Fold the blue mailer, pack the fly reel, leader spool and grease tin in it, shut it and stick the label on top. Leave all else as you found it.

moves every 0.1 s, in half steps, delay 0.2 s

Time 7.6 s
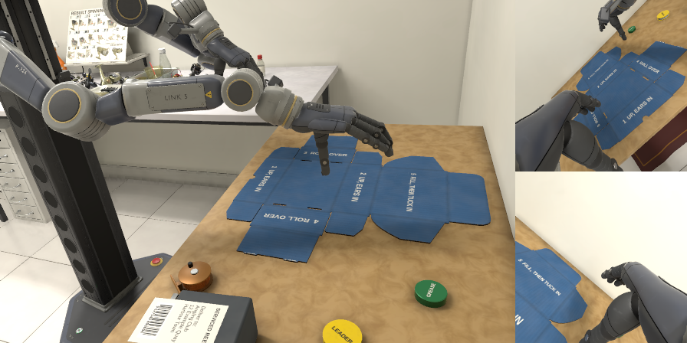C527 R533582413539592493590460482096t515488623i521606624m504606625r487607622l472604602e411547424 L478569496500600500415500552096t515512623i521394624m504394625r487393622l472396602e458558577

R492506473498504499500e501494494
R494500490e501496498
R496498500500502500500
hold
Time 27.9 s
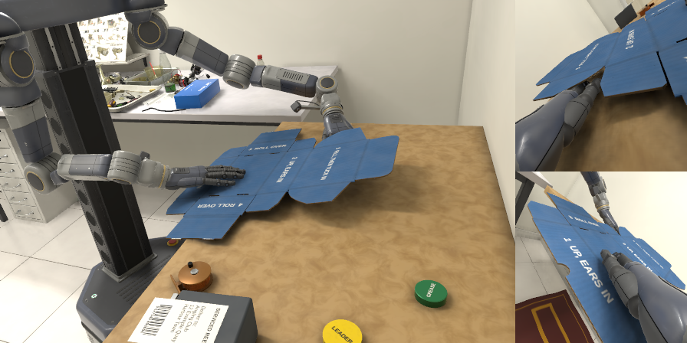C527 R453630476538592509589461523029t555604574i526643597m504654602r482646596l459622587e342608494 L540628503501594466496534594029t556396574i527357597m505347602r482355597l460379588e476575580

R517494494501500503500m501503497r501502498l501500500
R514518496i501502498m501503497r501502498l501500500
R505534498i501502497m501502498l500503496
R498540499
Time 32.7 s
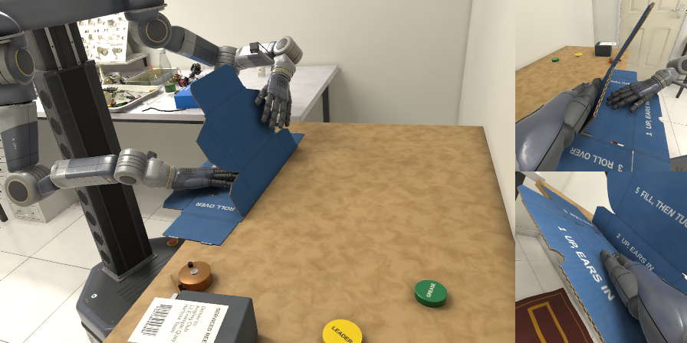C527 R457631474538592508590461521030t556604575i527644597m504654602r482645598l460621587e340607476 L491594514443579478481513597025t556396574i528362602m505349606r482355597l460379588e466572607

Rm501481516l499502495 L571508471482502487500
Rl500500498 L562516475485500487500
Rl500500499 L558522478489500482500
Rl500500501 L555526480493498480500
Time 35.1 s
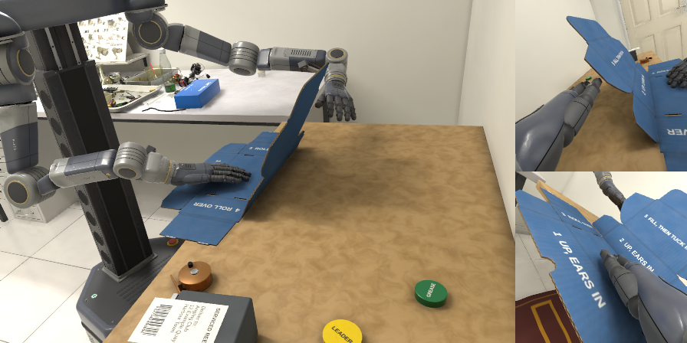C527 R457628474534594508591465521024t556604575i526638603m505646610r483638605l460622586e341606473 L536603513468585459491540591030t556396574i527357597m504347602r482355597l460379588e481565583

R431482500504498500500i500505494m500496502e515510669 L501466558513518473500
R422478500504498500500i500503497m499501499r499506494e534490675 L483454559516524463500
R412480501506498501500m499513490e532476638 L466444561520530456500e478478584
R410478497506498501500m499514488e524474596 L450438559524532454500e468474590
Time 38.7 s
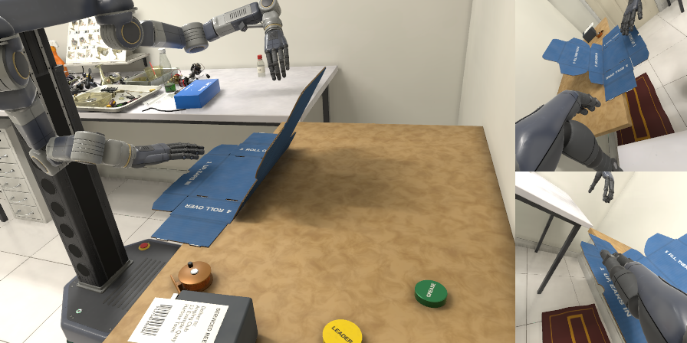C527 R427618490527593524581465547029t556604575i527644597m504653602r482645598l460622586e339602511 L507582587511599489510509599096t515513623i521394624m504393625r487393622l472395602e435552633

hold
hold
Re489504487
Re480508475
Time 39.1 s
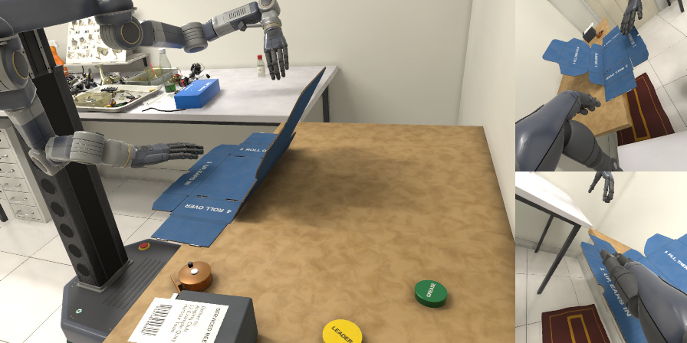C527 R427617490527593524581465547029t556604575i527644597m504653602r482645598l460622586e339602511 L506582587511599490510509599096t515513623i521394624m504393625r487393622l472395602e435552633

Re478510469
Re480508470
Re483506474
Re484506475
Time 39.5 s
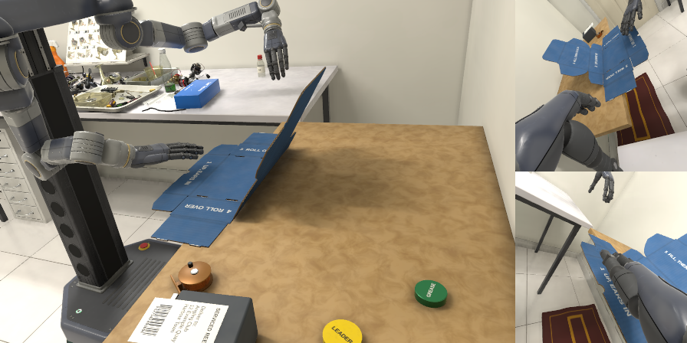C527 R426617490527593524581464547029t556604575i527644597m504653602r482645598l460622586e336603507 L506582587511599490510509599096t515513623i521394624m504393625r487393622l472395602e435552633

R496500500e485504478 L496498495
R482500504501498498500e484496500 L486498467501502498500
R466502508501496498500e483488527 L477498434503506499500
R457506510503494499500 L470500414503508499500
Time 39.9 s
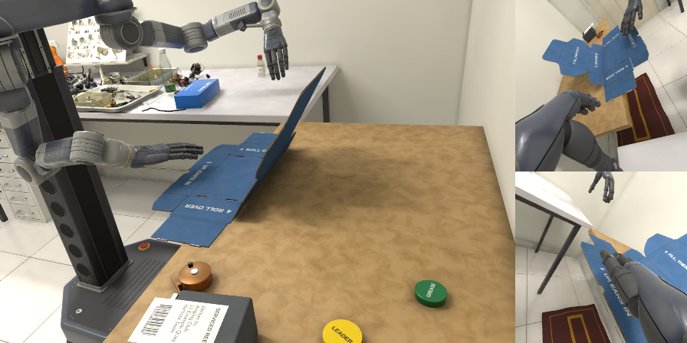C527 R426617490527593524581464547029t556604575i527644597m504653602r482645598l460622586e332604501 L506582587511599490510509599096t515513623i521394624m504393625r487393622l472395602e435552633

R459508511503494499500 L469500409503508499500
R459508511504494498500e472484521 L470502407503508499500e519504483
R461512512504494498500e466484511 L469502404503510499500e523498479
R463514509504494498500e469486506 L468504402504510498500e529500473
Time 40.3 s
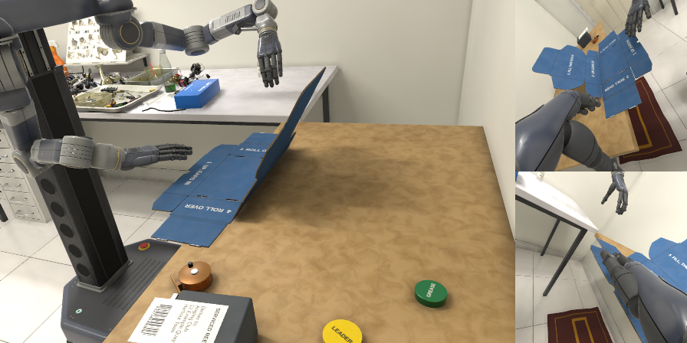C527 R418619493528592527578462549029t556604575i527644597m504653602r482645598l460622586e328601508 L500582568511599491516507599096t515513623i521394624m504393625r487393622l472395602e436554631

R466516508503492499500e471488502 L469506400504508498500e533502466
R470518508503492499500e474492497 L469508400503508499500e536500461
R474520506504494498500e481492501 L470508398503510499500e539498455
R477520503504494498500 L472510399504510498500e540496449
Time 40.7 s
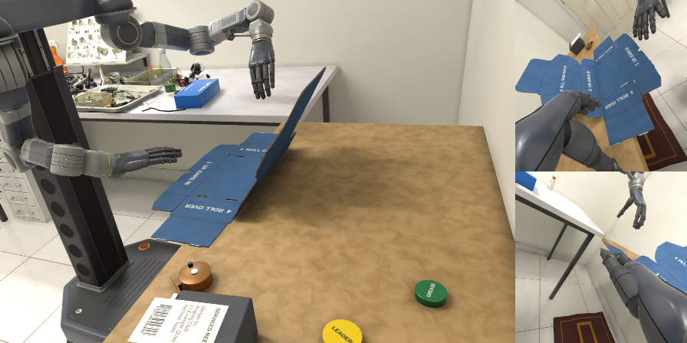C527 R411621495528591530576460552029t556604575i527644597m504653602r482645598l460622586e321597510 L495583549512599494522504598096t515513623i521394624m504393625r487393622l472395602e442554625

R482520504504492498500 L471510401503510499500e540494445
R487522502503492499500 L473512402503510499500
R494524499503494499500 L473514402503510499500
R498532499 L472516404504508498500
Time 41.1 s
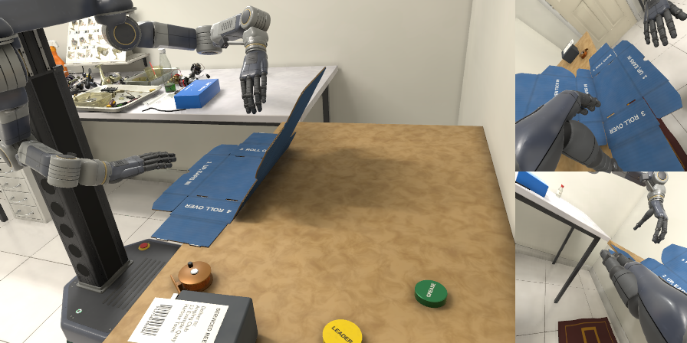C527 R406626496528590534572457555029t556604575i527644597m504653602r482645598l460622586e319596511 L489586528512599495529501596096t515513623i521394624m504393625r487393622l472395602e451553615

R501540498 L472518404503506499500e529496429
R501542498 L474526400e525496427
R504540498 L476534401e519502426
R506530497 L481544420
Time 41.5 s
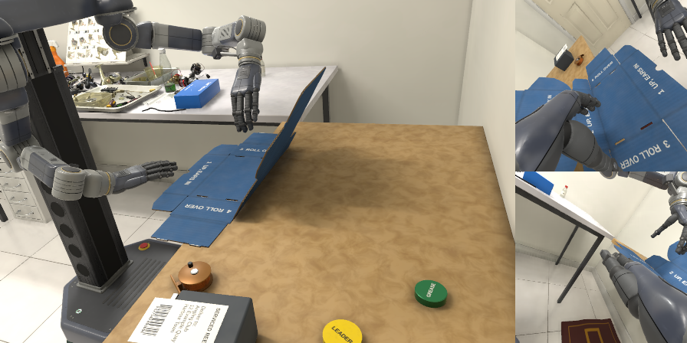C527 R406634496527589536570456556029t556604575i527644597m504653602r482645598l460622586e319597510 L482590504512599498535498594096t515513623i521394624m504393625r487393622l472395602e458553599

R509518496 L488552447
R512510495 L496566475
R517502494 L499574493
R524500490 L500562500
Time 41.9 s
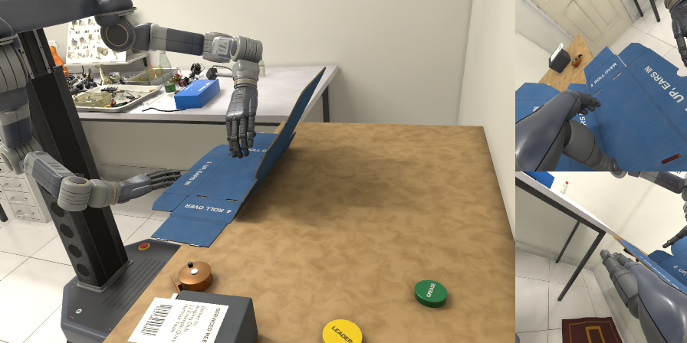C527 R408640495527589536570456556029t556604575i527644597m504653602r482645598l460622586e321598509 L479601488512599498535498594096t515513623i521394624m504393625r487393622l472395602e461555586

R527500488 L499544502e494516499
R531498485 L499542502
R529498484 L499544502
R518500492 L499534502501502498500
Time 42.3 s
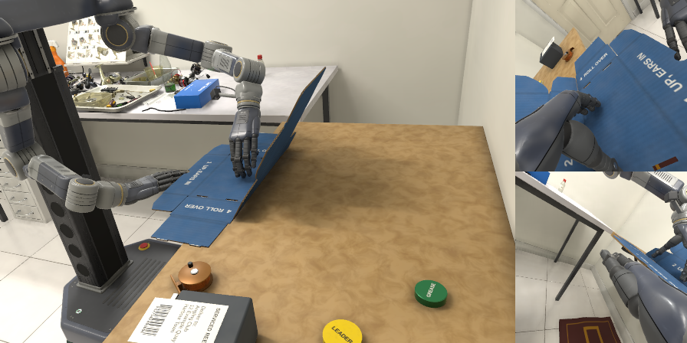C527 R414640493527589536570457556029t556604575i527644597m504653602r482645598l460622586e324601505 L480614488512599497535498594096t515513623i521394624m504393625r487393622l472395602e459562584

hold
L499530502m500499502
R502500497 Lt501498500
Lt501498501
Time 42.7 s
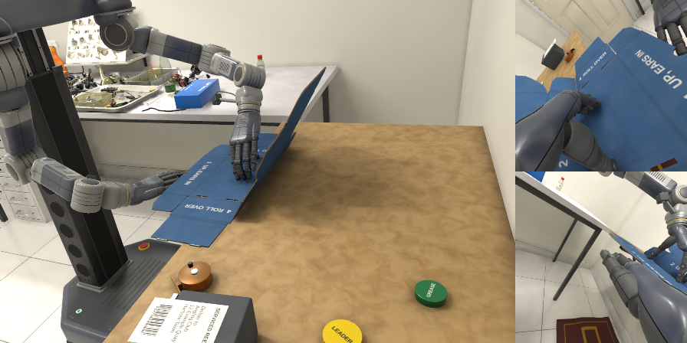C527 R417640491527589536570456556029t556604575i527644597m504653602r482645598l460622586e327602501 L479616487513599493536502593096t515514622i521394624m504394624r487393622l472395602e457564585

R501496498 Lt501497501m499498502
R499490497 Li501500500
R499470493498494499500 Lt501496501m499498503
R503448490496490495500 Li501501500m500497503
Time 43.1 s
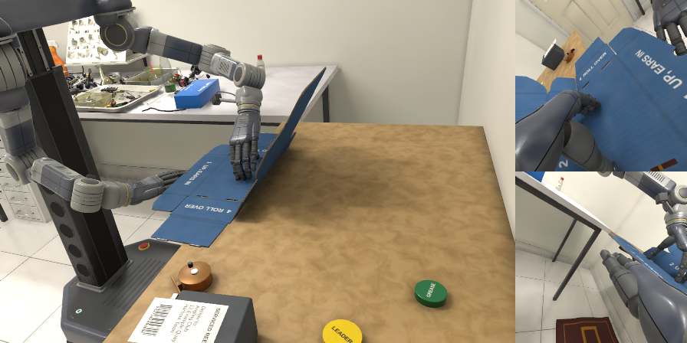C527 R417640491527589535570456556029t556604575i527644597m504653602r482645598l460622586e327603501 L479616487513599493536502593096t515514622i521394624m504395624r487393622l472395602e457564585

R515438481490488494500l500501499 L501530503t502495502
R529436473483486493500
R538442469480488495500
R543450469478492494500 Li499500501m499497502
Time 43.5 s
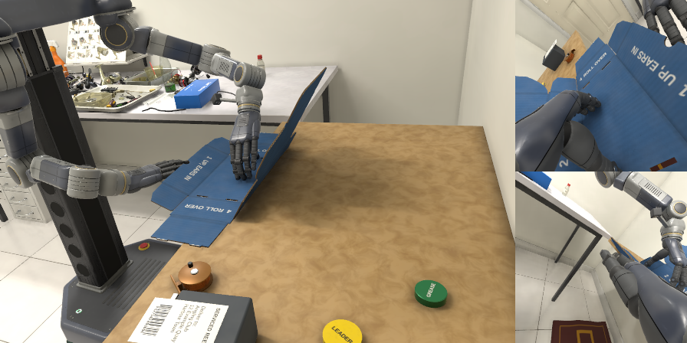C527 R418629488527591532565458564029t556604575i527644597m504653602r482645598l460622586e329604498 L479615488513599492536503593096t515513623i522395624m504394625r487393622l472395602e457565585

R548458463475496495500l499502498 Lt501496501
R552466456471498495500 Li500499500
R554476445469498498500l497502497 Li500499500m499497501
R551484435467498502500l496502497
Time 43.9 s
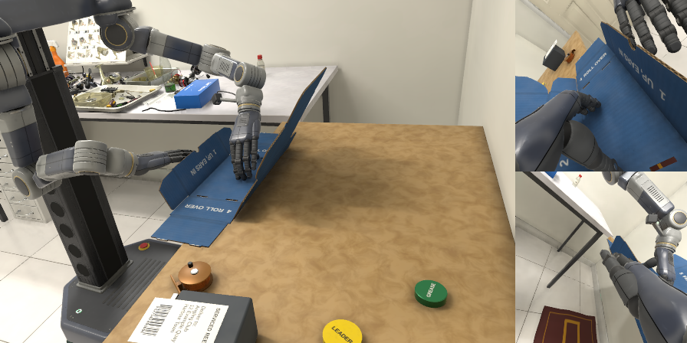C527 R428619481528594517560469574029t556604575i527644597m504653602r482645598l463621588e339607487 L480615488512599492536503593096t515512623i521395624m504394626r487393622l472395602e457565585

R545494436470500504500l495502497 Lm499497500
R536502445475502507500l495502497 Lt502496501
R527506456479502509500l494501497
R520506465483502509500 Lm499496501
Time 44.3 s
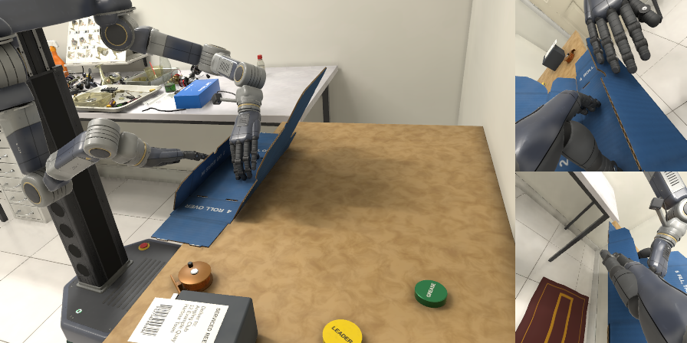C527 R437616468527596495558488581029t556604575i527644597m504653602r482645598l462625583e351608475 L479615488512599493536503593096t515513623i521395624m504394626r487393622l472395602e457565585

R511510476488504509500l496499500 Lt502495502
R506516485493504508500r497497503l498498502 Lt502494502
R504520489496504507500l500498503
R502522492r496495506l502498503 Lt502494501
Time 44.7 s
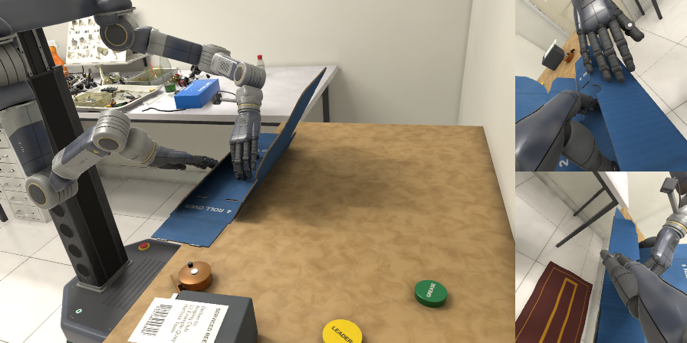C527 R440616463522596484558500582030t556604575i527644597m504653602r485649593l457625581e357606470 L480615488513599493536502593096t515512623i521395624m504394625r487393622l472395602e457564585

R502522492r496495506l502498503
Rm500498503r496494506l502498503 Lt502495501
R501518494r496494507l502498503 Lt503496501i500499500
R501518494m500497504r495494507 Lm500497501
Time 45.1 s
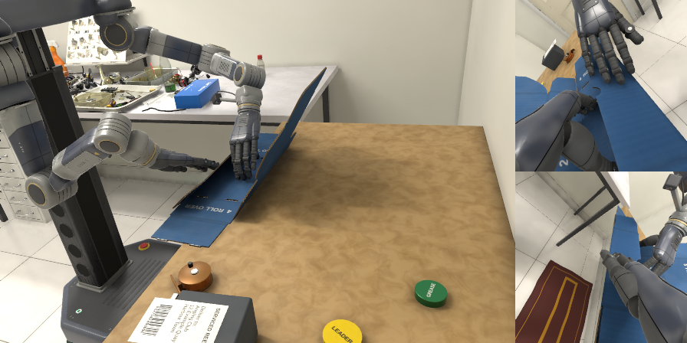C527 R441618462523596484558500582031t556604575i527644597m504655599r484650591l458624583e357606470 L479615488513599493536502593096t515512623i521395624m504393625r487393622l472395602e457564585

Rr495493508l502497504
Rr495492509 Lm500498501
Rr495492510l502497504
Rm501497504r496492510
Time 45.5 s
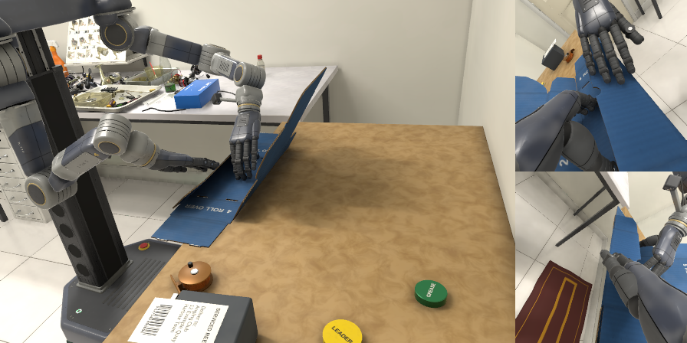C527 R441618462524596484557499582031t556604575i527644597m504655600r483649591l459624584e356607470 L480615488513599493536502593096t515512623i521394624m504393625r487393622l472395602e457564585

Rr496491510
Rm501497503r496489512l501498502
Rr496488513
Rm501498502 Lm500499501
Rm501496504r495488513l500499501
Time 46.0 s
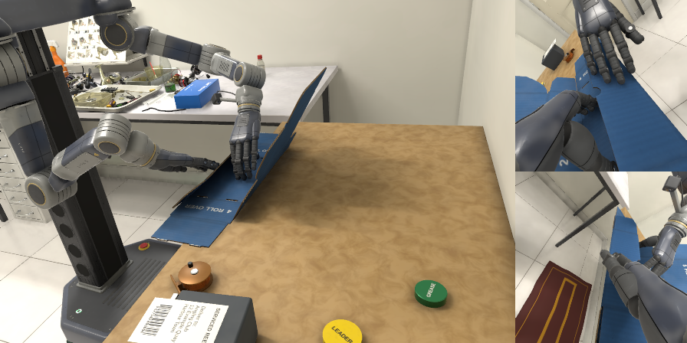C527 R441618463524596485557499582030t556604575i527644597m504655601r483648593l461622586e356607470 L480615488513599493536502593096t515512623i521394624m504393625r487393622l472395602e457564585

Rr495487514
Rm501496504r496486514l499499500 Li500501500
Rm501496504r496486514l499500500
Rm501496504r496486514
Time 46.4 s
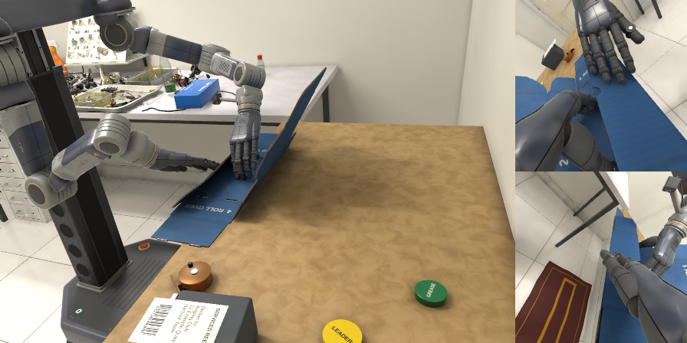C527 R441618463524596485557499582030t556604575i527644597m504653602r482648594l461622586e356607470 L480615488513599493536502593096t515512623i521394624m504393625r487393622l472395602e457564585

Rm501496505r496484515l500501499 Lt503496501m500500502
Rm500497504
Rr496483516
Rm500498503 Lt504497501
Rm500498502
Rr497483516
Lm500500501
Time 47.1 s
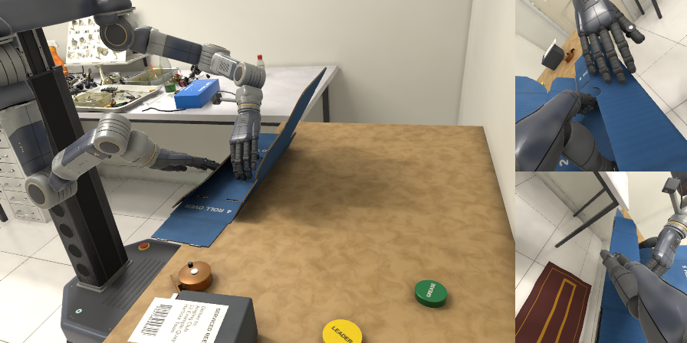C527 R441617463525596485557498582029t556604575i527644597m504652603r482646595l460622585e356607470 L480615488513599493536502593096t515512623i521394624m504393625r487393622l472395602e457564585

Rr497482516
Rm500499501r497482517
Rr497481517
Li500501501m500500502
Lt504496501
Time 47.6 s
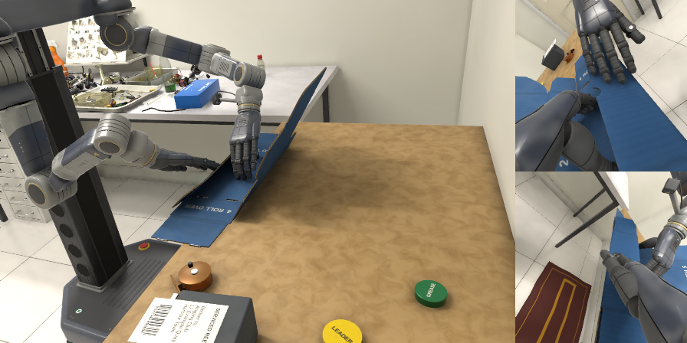C527 R441617463525596485557498582029t556604575i527644597m504652603r482646596l460622585e356607470 L480615488513599493536502593096t515513622i521394624m504394625r487393622l472395602e457564585

Rr497480517 Li501500500
hold
Rm501500500 Li500499500
Rm500501500r498480517
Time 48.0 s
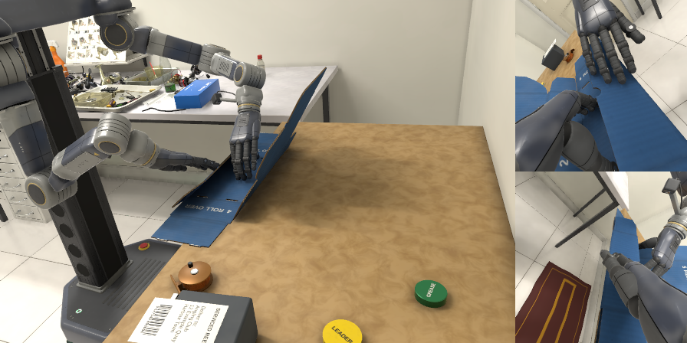C527 R441617463525596485557498582029t556604575i527644597m504652603r482646596l460622585e356607470 L480615488513599493536502593096t515512622i521395624m504393625r487393622l472395602e457564585

hold
hold
Rm500501499r498480518 Lm500501502
Rm499500499
hold
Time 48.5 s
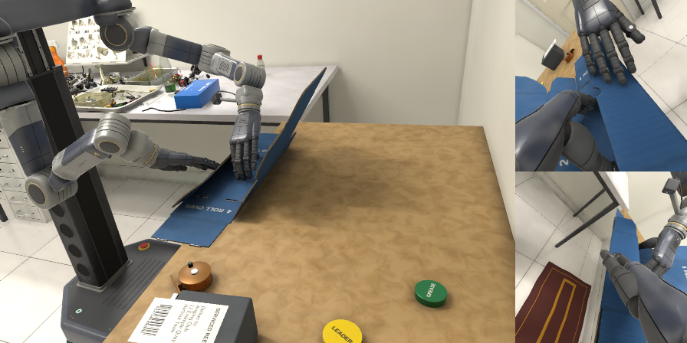C527 R441617463525596485556498583030t556604575i527644597m505653603r482645596l460622585e356607470 L480615488513599493536502593096t515512623i521394624m504393625r487393622l472395602e457564585

Rm499501499r498479518
Rm500500499 Li500501500
Rm500499500 Lm500502502
Rr498479518
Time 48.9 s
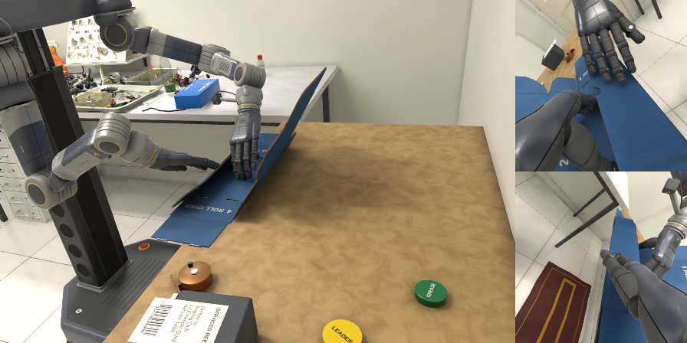C527 R441617463525596485557498582030t556604575i527644597m504654601r482646597l460622585e356607470 L480615488513599493536502593096t515512623i521394624m504393625r487393622l472395602e457564585

hold
Rr498478518 Li500499500
Rm500500501
hold
Li500501500
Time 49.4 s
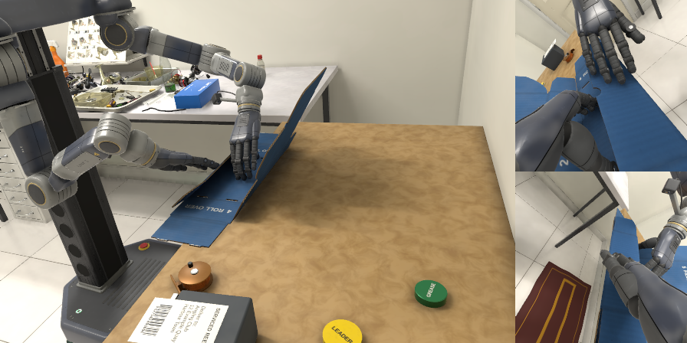C527 R441617463525596485557498582029t556604575i527644597m504653602r482645597l460622585e356607470 L480615488513599493536502593096t515512623i521394624m504393625r487393622l472395602e457564585

Lt504497500
Lm500503502
Rm500500499r499478518
hold
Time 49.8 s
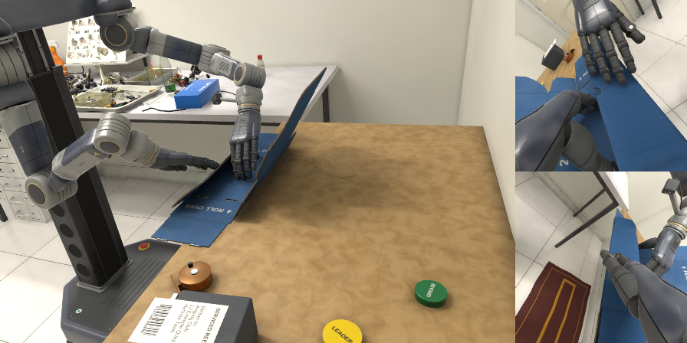C527 R441617463525596485556498583029t556604575i527644597m504653602r482645597l460622585e356607470 L480615488513599493536502593096t515512622i521394624m504393625r487393622l472395602e457564585

Lt505496501
Rm500501500 Lt504496501
hold
hold
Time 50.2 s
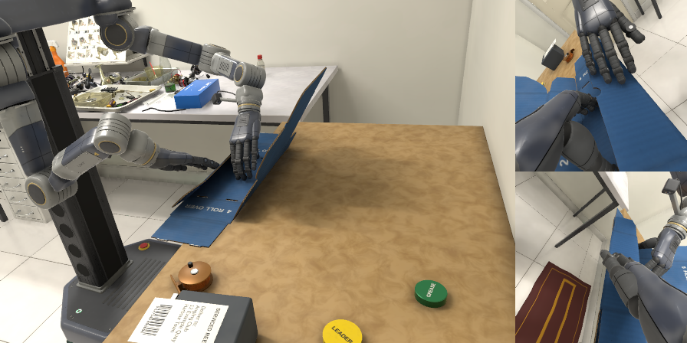C527 R441617463525596485556498582029t556604575i527644597m504653602r482645597l460622585e356607470 L480615488513599493536502593096t515512622i521394624m504393625r487393622l472395602e457564585

hold
hold
hold
Lm500504502
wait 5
R496508491501508507500
R492498498507506504500
R483498518516506500500
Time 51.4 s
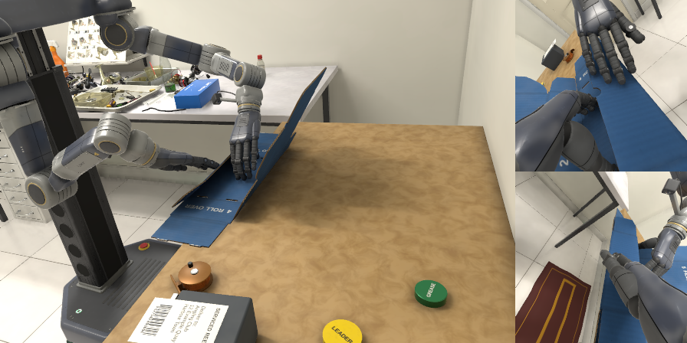C527 R441617463525596485557498582030t556604575i527644597m504654602r482645597l460622585e356607470 L480615488513599493536502593096t515513622i521394624m504393625r487393622l472395602e457564585

R471504539525506496500r498483511
R464508551530506496500r499491505
R461510554529506498500r500499501
R465512545525504500500r500505497
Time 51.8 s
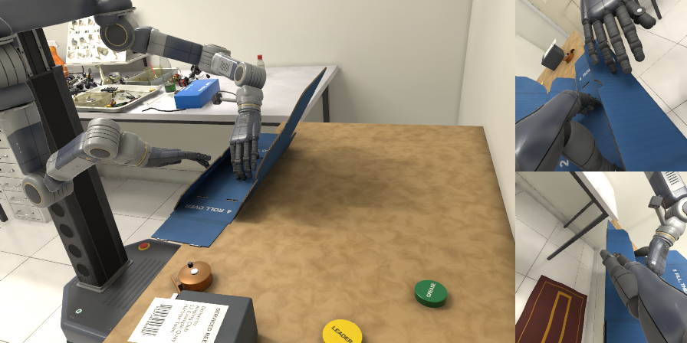C527 R437616470529596499558483580030t556604575i527644597m504654602r482623615l460622585e352608474 L480615488513599493536502593096t516513622i521394624m504394625r487393622l472395602e457564585

R472514533520502502500r501515490
R476514523517500503500r501516488
R476516518514500503500r501512490
R479516516512500502500r500509491
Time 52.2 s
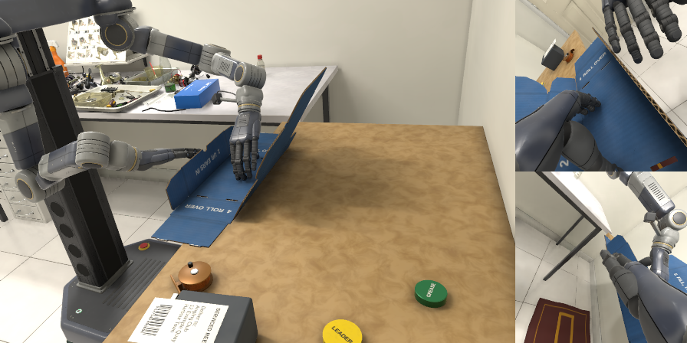C527 R430618479530594514559470574030t556604575i527644597m504654602r482632609l460623585e342608483 L480615488513599493536502593096t516513622i521394624m504394625r487393622l472395602e457564585

R482516515512502502500r500506494
R484516512510502503500r500504496
R486516508508502502500 Lm499502503
R487514507508502502500
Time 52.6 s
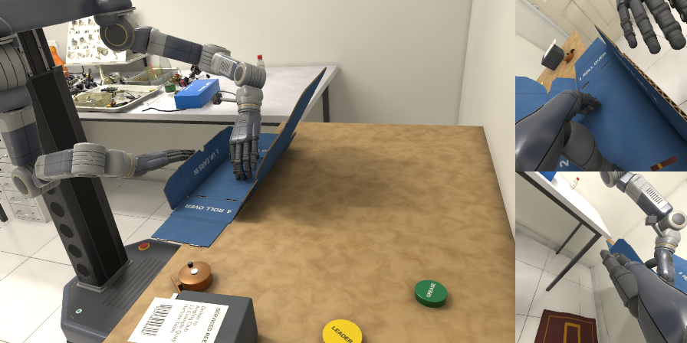C527 R425621484529593523561464571030t556604575i527644597m504654602r482644598l460622585e337607488 L480615488513599493536502593096t516513622i521394624m504394625r487393622l472395602e457564585

R490514506506502501500
R493514505506500501500
R494512503506500501500
R495508502 Lt503496501m499502502
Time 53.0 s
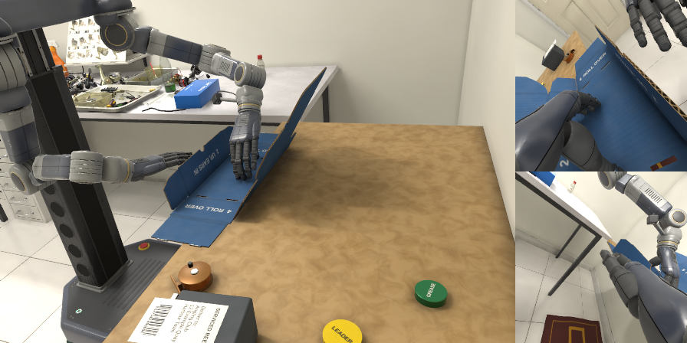C527 R422623486528592527562461568030t556604575i527644597m504654602r482645598l460622585e334606491 L480615488513599493536502593096t516512622i521394624m504394626r487393622l472395602e457564585

hold
hold
R504502498
hold
Lm499502501
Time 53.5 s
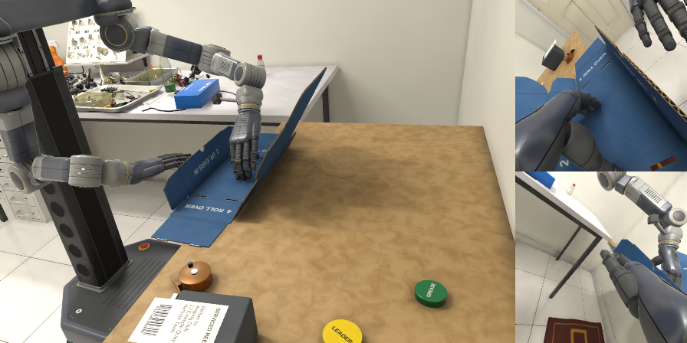C527 R421625487528591529562460567030t556604575i527644597m504654602r482645598l460622585e333606493 L480615488513599493536502593096t516512622i521394624m504394626r487393622l472395602e457564585

hold
hold
Lm499501502
hold
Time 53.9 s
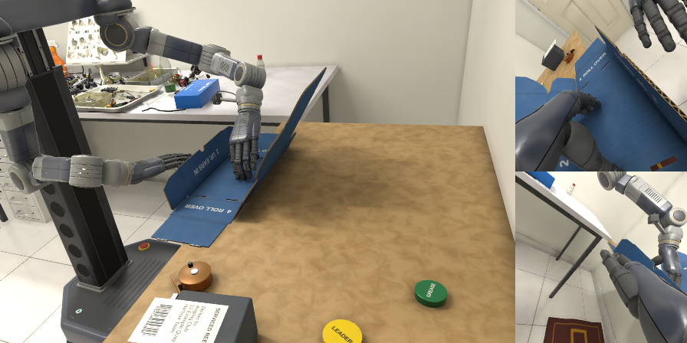C527 R421625486528592529562460567030t556604575i527644597m504654602r482645598l460622585e333606492 L480615488513599493536502593096t516513622i521394624m504394625r487393622l472395602e457564585

hold
hold
hold
hold
hold
hold
hold
hold
Lm499501502
hold
hold
hold
hold
hold
Lm499500502
hold
hold
hold
hold
hold
hold
hold
hold
hold
hold
hold
hold
hold
hold
hold
hold
hold
hold
hold
hold
hold
hold
hold
hold
hold
Lm499499502
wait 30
Lm500499501
hold
R503498495498500499500 L497522501t500483503i500512501m500507500r500507500l501505503
R510490490496498500500 L497502501t499479502i500517501m500512500r500512500l501509505
R513480477489498499500 L498480499i500516501m500513500r500511500l501509505
R509472464481498496500 L500460500t500485501i500516501m500513500r500511500l500509504
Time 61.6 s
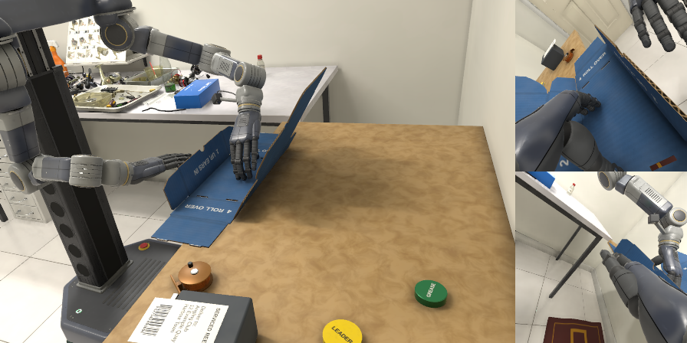C527 R422624486528592529562460568030t556604575i527644597m504654602r482645598l460622585e333606492 L480615488513599494536501593096t516511622i521397624m504393625r487395622l472396603e457564585

R506472462481498496500 L496448502t500490500i500514500m500512500r500512500l500511503e513468501
R512484475489498499500 L493452505t500492500i500512500m500512500r500511500l500512502
R520494486 L498468508500502500500t500493500i500505500m500512500r500512500l500512500
R526498490 L510484510499508502500t500499500i500501500m500501500l500507500
